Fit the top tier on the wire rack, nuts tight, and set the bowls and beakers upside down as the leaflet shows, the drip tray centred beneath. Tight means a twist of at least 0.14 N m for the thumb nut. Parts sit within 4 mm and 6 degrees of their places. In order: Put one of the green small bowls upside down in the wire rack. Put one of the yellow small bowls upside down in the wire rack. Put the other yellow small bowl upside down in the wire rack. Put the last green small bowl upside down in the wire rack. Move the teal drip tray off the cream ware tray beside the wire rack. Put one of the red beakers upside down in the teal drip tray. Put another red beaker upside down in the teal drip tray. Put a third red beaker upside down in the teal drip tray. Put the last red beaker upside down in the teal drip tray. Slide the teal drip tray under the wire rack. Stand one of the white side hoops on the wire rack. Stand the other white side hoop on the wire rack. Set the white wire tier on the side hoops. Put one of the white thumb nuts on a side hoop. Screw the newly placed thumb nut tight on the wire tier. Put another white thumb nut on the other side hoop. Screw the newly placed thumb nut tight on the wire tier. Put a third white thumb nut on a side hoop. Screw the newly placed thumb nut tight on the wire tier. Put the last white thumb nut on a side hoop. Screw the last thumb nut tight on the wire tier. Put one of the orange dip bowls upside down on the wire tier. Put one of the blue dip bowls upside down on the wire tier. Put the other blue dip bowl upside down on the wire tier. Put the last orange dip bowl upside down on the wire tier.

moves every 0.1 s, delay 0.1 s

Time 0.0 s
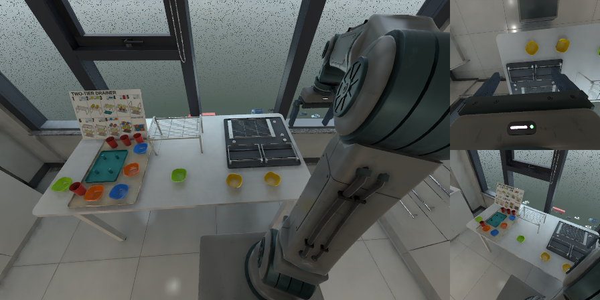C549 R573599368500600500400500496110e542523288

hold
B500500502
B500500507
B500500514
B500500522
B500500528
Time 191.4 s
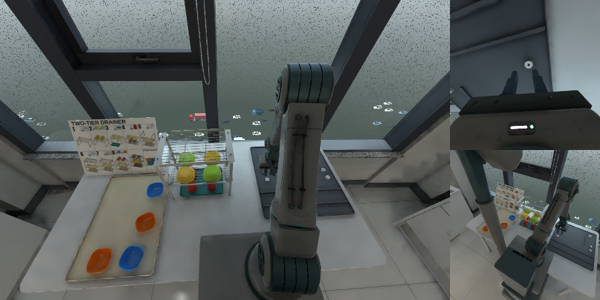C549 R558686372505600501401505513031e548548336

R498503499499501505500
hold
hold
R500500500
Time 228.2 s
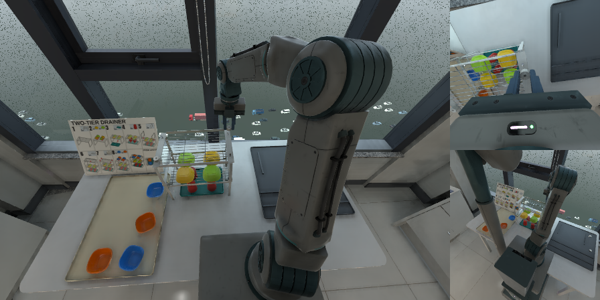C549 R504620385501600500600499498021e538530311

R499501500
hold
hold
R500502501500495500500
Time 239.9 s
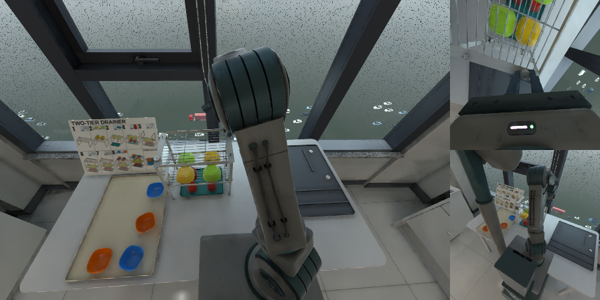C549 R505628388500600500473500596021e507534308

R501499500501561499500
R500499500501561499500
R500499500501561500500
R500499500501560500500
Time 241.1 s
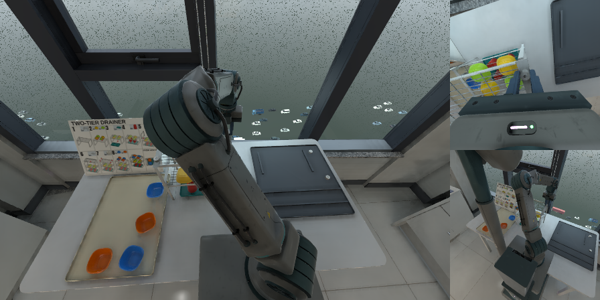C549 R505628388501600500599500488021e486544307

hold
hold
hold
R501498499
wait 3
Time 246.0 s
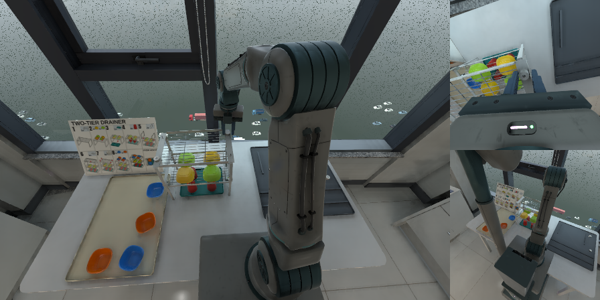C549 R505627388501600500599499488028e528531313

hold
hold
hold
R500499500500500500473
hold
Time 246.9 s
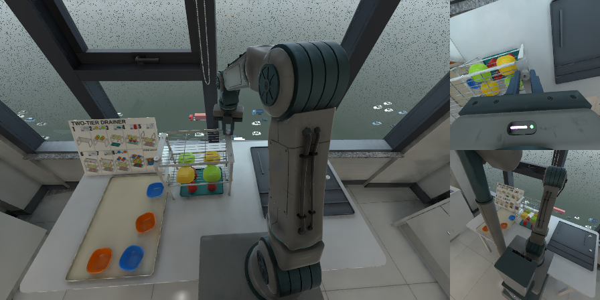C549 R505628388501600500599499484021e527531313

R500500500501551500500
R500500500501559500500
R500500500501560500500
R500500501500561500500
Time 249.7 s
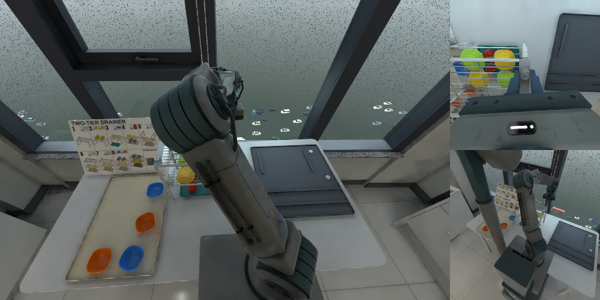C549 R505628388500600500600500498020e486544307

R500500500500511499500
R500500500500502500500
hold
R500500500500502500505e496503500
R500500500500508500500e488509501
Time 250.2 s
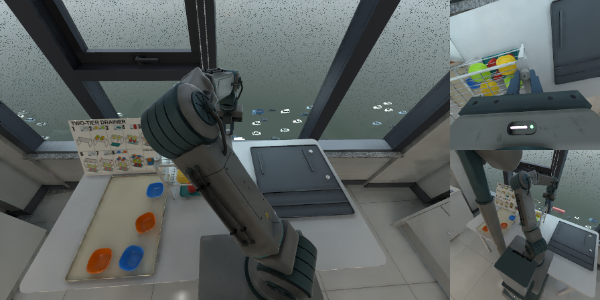C549 R505628388501600500599499488020e484546307

R500500500500512500500e484513501
R500500500500509500500
hold
hold
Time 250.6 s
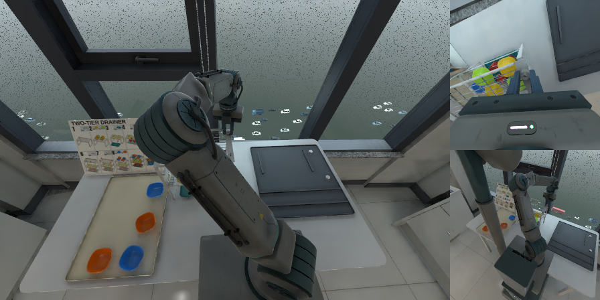C549 R505628388501600500597500476020e480549307

hold
hold
R500500500500500500511
hold
hold
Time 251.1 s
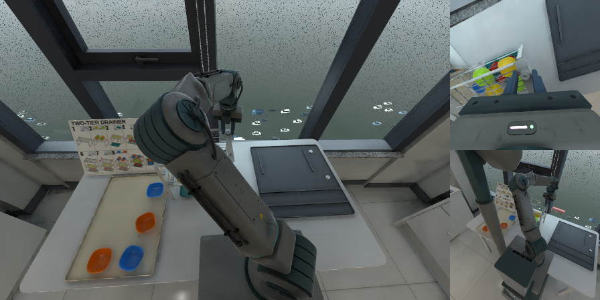C549 R505628388501600500597500476031e480549307

hold
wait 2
R501493500
R501486500500499500500e498500497
R501484500500492501500e495503498
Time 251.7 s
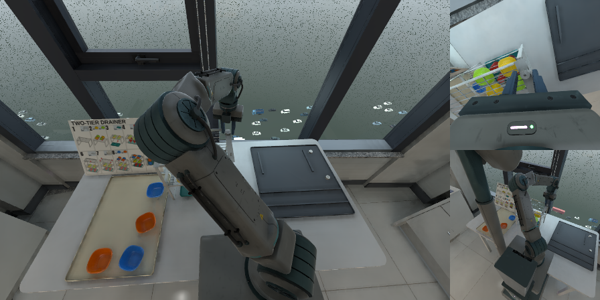C549 R505624389500600500598500478031e479549307

R501487500500482501500e499500499
R502489500500472502500e510491499
R505488499500466503500
R516483499500467503500
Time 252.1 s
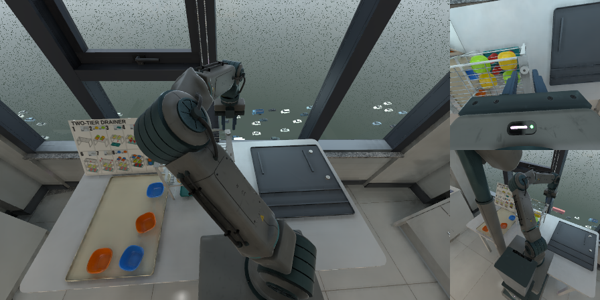C549 R507619388497600500598503520031e483546306

R529479498500472501500e532478500
R546485498500480499500e532481502
R558496497501485498500e529487506
R562509497501482498500e527492511
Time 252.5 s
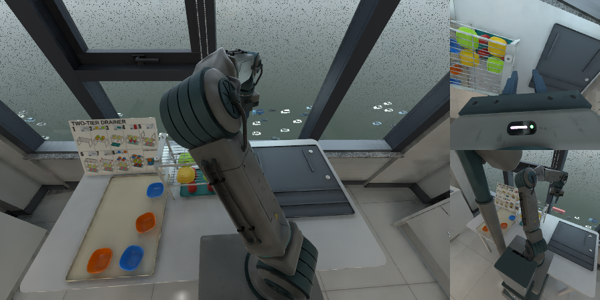C549 R524614387498600500589502545031e496538307

R561518498501476499500
R560524498500471499500
R559527497500468499500
R556530497500467499500
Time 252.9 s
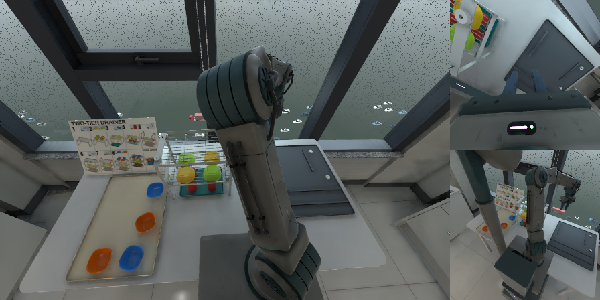C549 R552625386499600500559500581031e509536315

R555533497500466499500
R554535497500467499500
R553535496501468500500
R553536496501469500500
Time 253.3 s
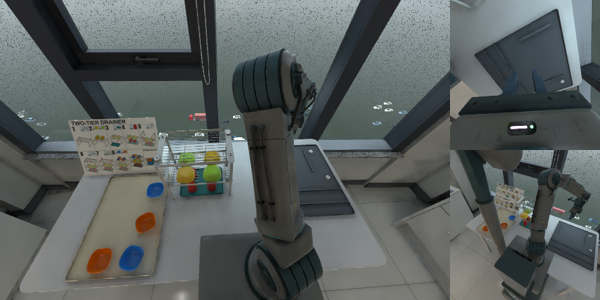C549 R575640384500600500515500599031e523539325

R552537496500470500500
R551538496500472500500e536519526
R551538495500474500500
R551538495501476499500
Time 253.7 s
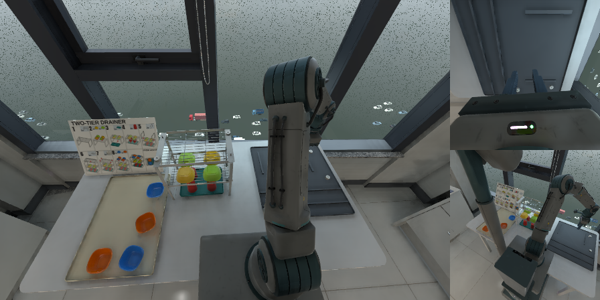C549 R597656382500600500475500597031e539547336

R551538494501478499500
R551538493500480500500
R551538493500482500500
R551537492500484500500
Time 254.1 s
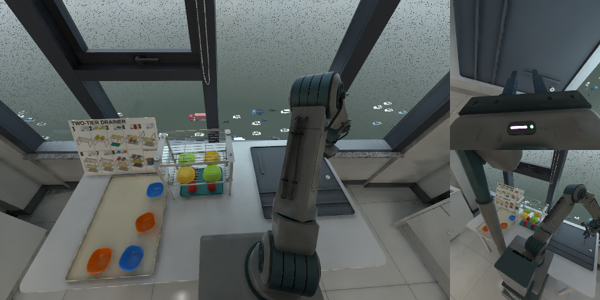C549 R616670380500600500451500587031e558558343

R549534491501486500500
R543529492501489499500
R536523493501492499500
R525515495500494499500
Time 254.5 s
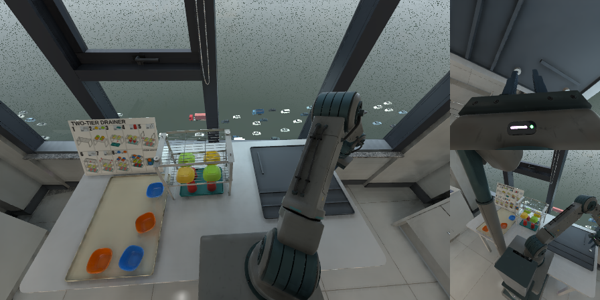C549 R636684376501600500436500577031e575569344

R516509496500496500500
R508504498
R503502499
hold
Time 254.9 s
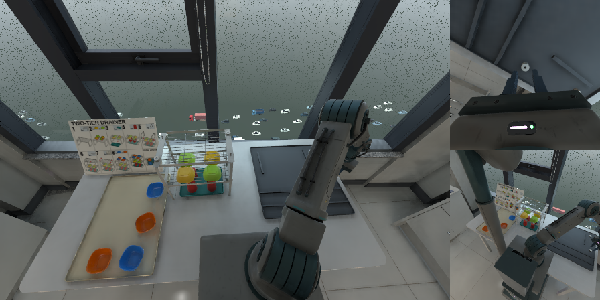C549 R639686376501600500434500575031e579573343

hold
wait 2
R500506500
R500513500
R499518500
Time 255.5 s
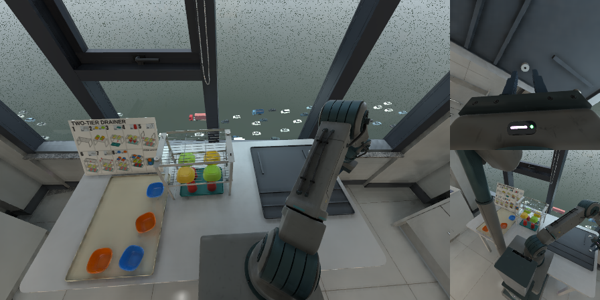C549 R639688376501600500434501575031e580574344

R499518500
R499516500e501512506
R500513500
R500508500
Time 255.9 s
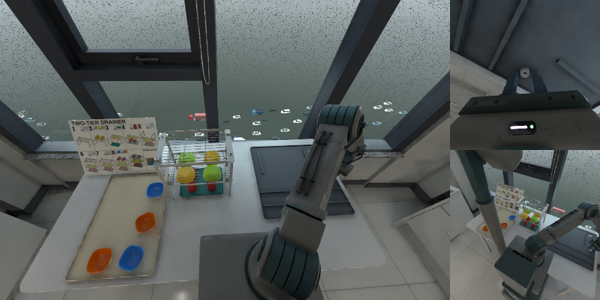C549 R639695376501600500434501575031e581579346

hold
hold
hold
R499500500500500500469
hold
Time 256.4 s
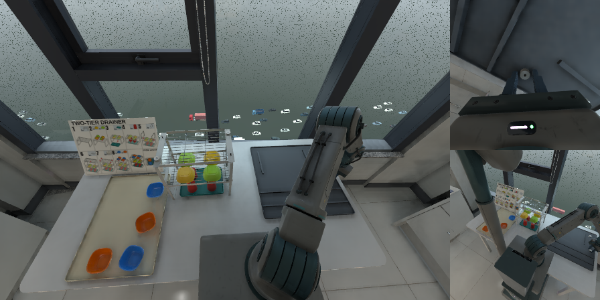C549 R639696376501600500434501575021e581579346

R500500500
hold
hold
hold
R500493500
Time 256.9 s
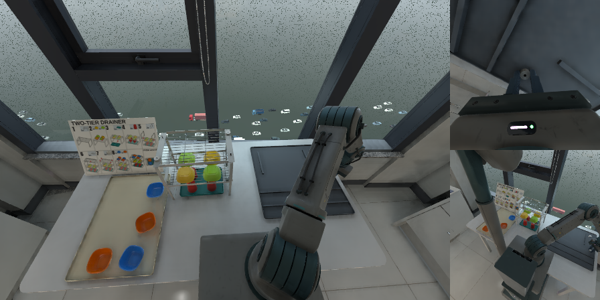C549 R639696376501600500434501575021e581579346

R498486500500498500500
R489478498500491500500
R477474495500483500500
R465470492500473500500
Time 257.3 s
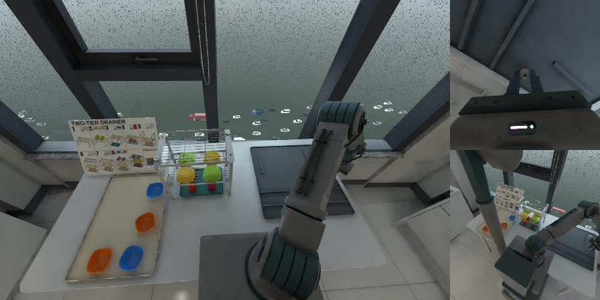C549 R632686374501600500422501562021e577571343

R458469492500465500500
R456469493500462500500
R457470493499461500500
R458471494499460500500
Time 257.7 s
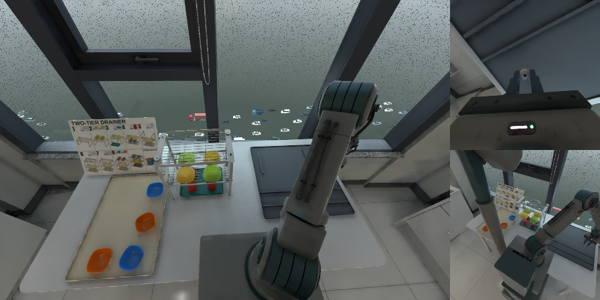C549 R616675371501600501402501517021e568553334

R458472495500460501500
R459472496500460501500
R460472496500460500500
R459473496500461500500
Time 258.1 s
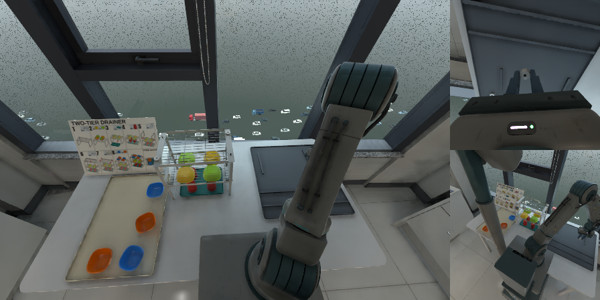C549 R596662369500600501412501452021e560541323

R458473496500461500500
R458473496500461500500
R458472495500461500500
R457472495500460500500
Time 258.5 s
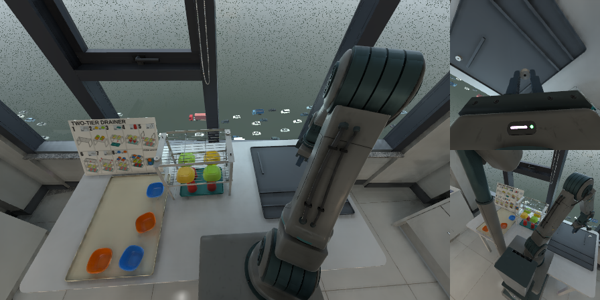C549 R578650367500600502453502412021e553532311

R456473496500460500500
R455473496500461500500
R455473495500461500500
R455473495500461500500
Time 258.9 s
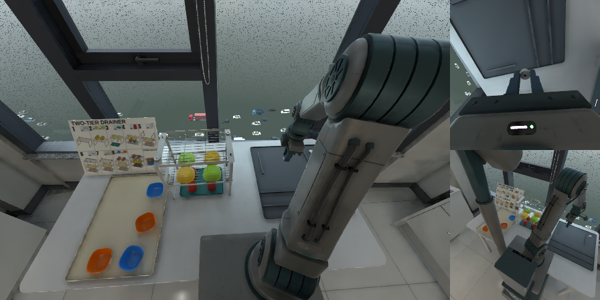C549 R559639365500600502511502401021e545526299

R454473495500460500500
R453474494500460500500
R452475493500461499500
R452476493499461499500
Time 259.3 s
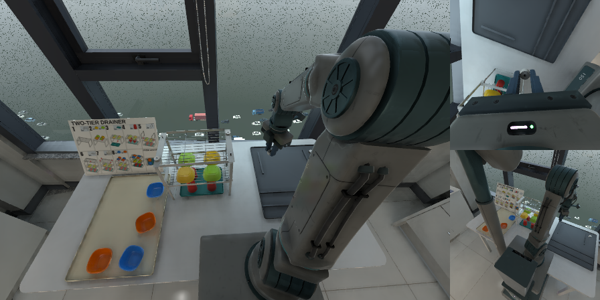C549 R539628363501600502564501423021e539523289

R451476492499461500500
R449478491499461501500
R449481489499462500500
R453488489499467500500
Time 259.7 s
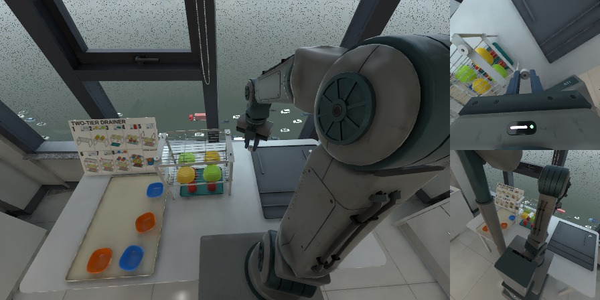C549 R518619359501600501595499470021e535522283

R460494489499474500500
R473500492500482500500
R485504495500489500500
R493505497500495501500
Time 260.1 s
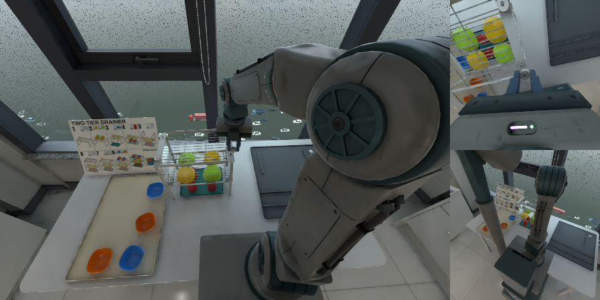C549 R508619356501600501600499493021e533522282

R497503499500498501500
hold
hold
hold
R500502501500496500500
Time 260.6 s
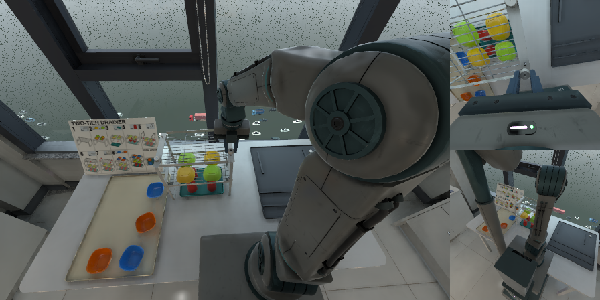C549 R507620355500600501600500495021e533522282

R500504503500492500500
R500506504499487500500
R501507505499484500500
R501508504500486500500
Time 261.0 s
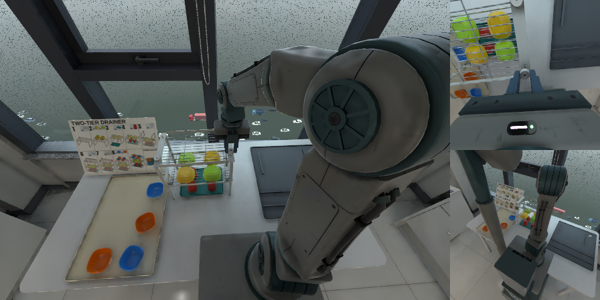C549 R507622357501600499599499513021e534522285

R500507503501490500500
R500507501500494500500
R500508500
R500509500500500500500
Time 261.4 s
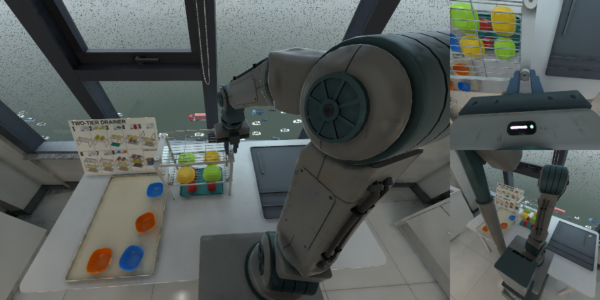C549 R507624358501600500597499522021e534523287

R500512500
R500513500
hold
hold
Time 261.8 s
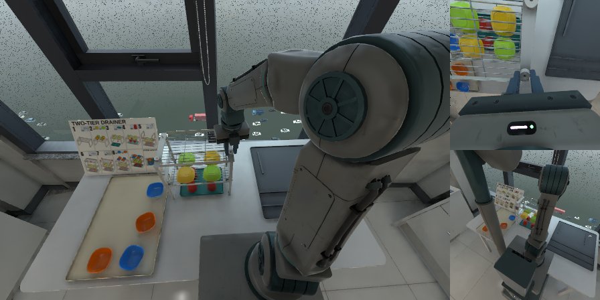C549 R507627358501600501597499522021e534523289

hold
R500502499500525500500
R500502499500550499500
R500502499500560499500
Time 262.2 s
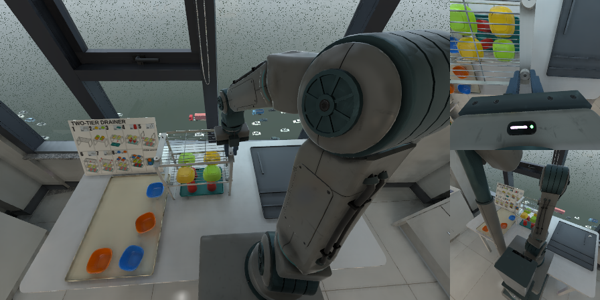C549 R507627358501600500599499488021e534523289

R500502500500561499500
R500502500500562499500
R499502500500562499500
R499502500500562499500
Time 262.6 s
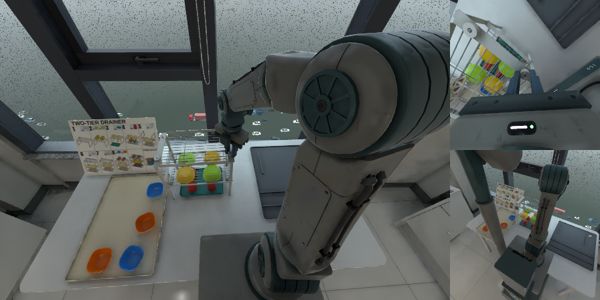C549 R507627358500600500562500421021e533523289

R499502500500562499500
R499501500500561500500
R499501500500561500500
R499501500500562500500
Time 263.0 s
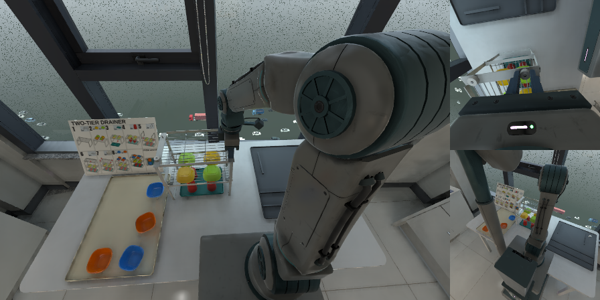C549 R507627358500600500478500403021e532523288

R500501500500562500500
R500501500500562500500
R500501500500562499500
R500501500500562499500
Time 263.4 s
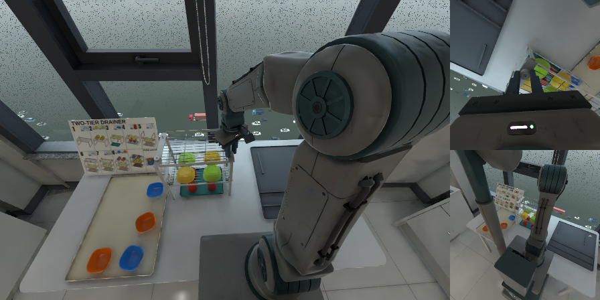C549 R507627358500600500410501457021e532523288

R500501500500562500500
R500501500500561500500
R500501500500561499500
R500501500500562499500
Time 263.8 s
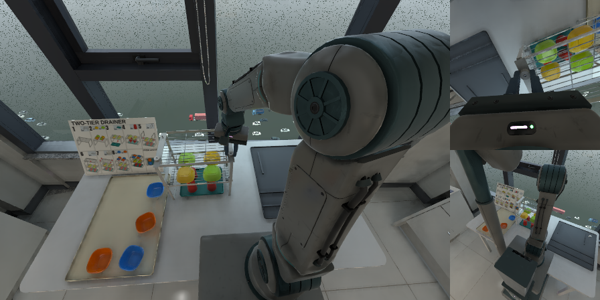C549 R507627358500600500410500543021e531523288

R500501500500562499500
R500501500500562499500
R500501500500562499500
R500501500500562499500
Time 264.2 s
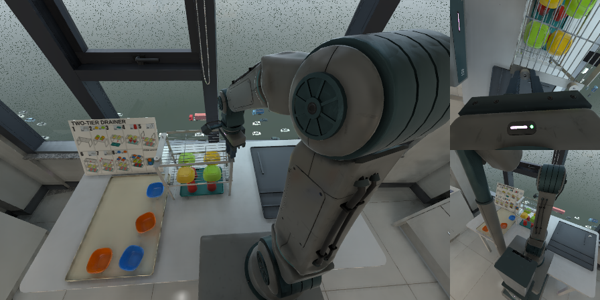C549 R507627358501600500489500599021e531523288

R500501500500561499500
R500501500500561499500
R500501500501558500500
R500501500501540500500
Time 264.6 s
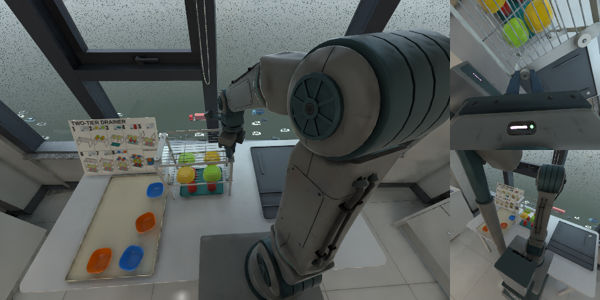C549 R507627358501600500561500579021e531523288

R500501500500519500500
R500501500500508500500
R500501500500506500500
R500501500500506499500
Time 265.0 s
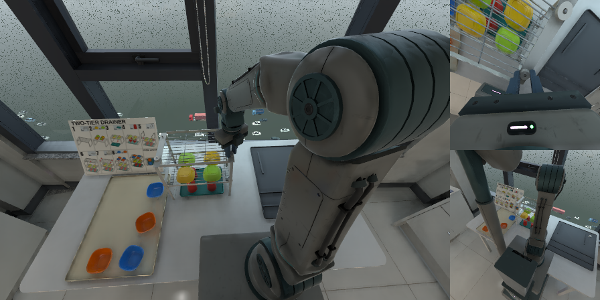C549 R507627358500600500582500558021e530523288

R500500500500506499500
R500500500500506500500
R500501500500506500500
R500501500500506500500
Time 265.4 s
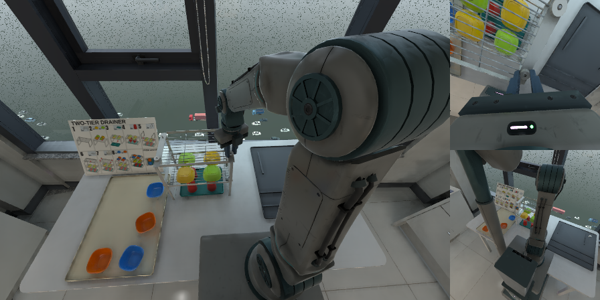C549 R507627358500600500586500552021e530523288

R500501500500505499500
R500501500500505499500e495500499
R500501500500506500500
R500501500500506499500e491500497
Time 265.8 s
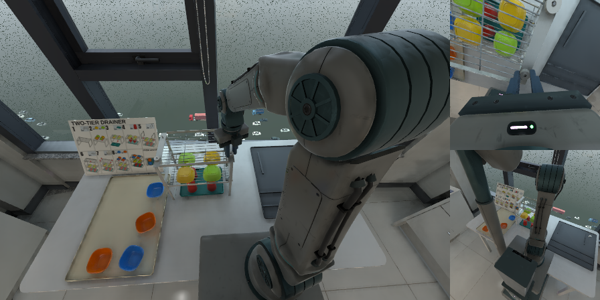C549 R507627358500600500589500545021e529523288

R500502500500506499500e486500497
R500501500500505499500e484500495
R500500500501505499500e484501494
R500500500501506499500e485501495
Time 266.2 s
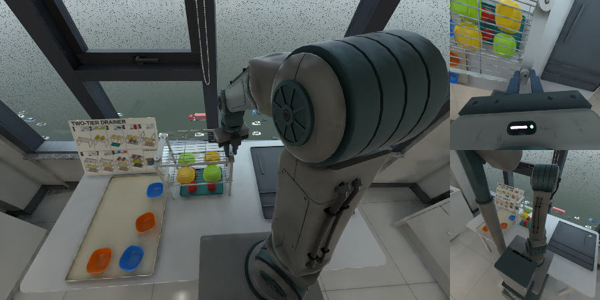C549 R507628358500600500593500536021e524523286

R500500500501506499500e486501496
R500499500501505499500e486502496
R500499500501505499500e487502496
R500499500500506499500e488502496
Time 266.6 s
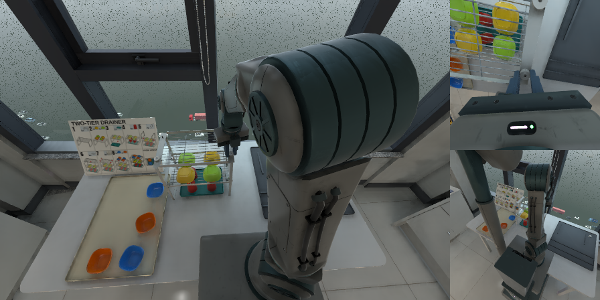C549 R507628358500600500595500530021e518524284

R500499500500506499500e488503496
R500500500501512499500e472506493
R500500500501522499500e447514490
R499500500501528499500e430524489
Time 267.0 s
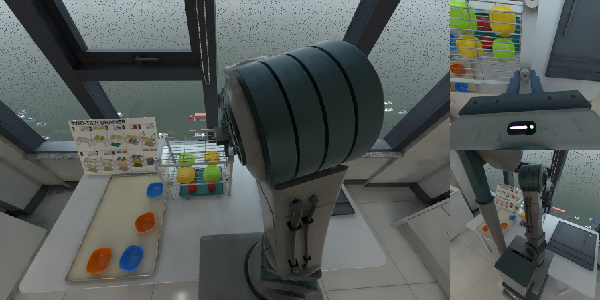C549 R507628358500600500599500514021e505527282

R499500500501530499500e423536491
R499499500501521499500e443531496
R499499500500509499500
hold
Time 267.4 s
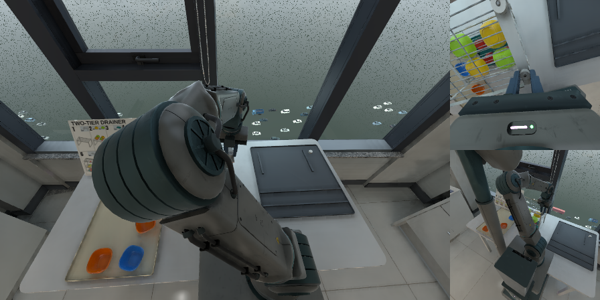C549 R507628358501600500598500479021e484537280

hold
hold
R500500500500500499510
R500500500500500499507
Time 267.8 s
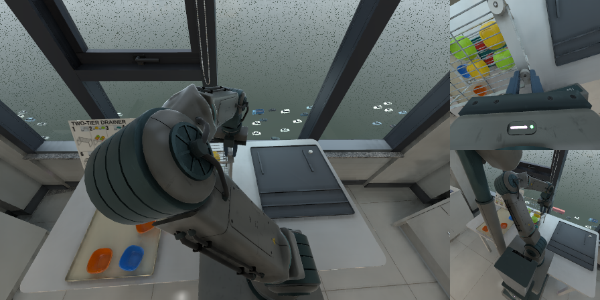C549 R507628358501600500598499479029e484537280

R500499500500499500500
R501500500500482500500e492506500
R501500500499458500500e497503500
R500500500499444499500
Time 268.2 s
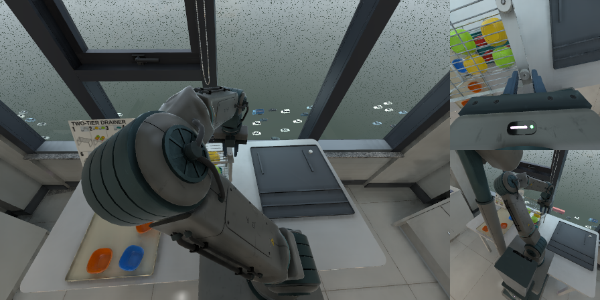C549 R507628358501600500598499518028e483538280

R501499500499440500500
R502499500499439500500
R500500500499439500500e546478505
R500500501499440500500
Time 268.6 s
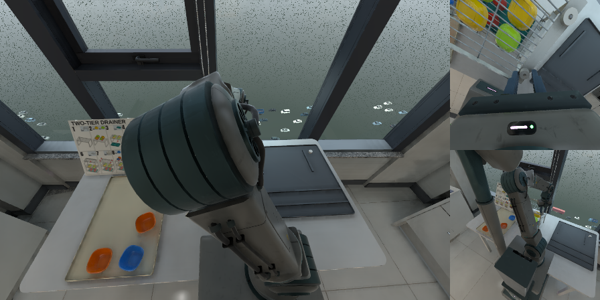C549 R507628358501600500556500583028e500529281

R501499501499440500500
R500499500500440500500
R500500499499439500500
R501500500499439500500
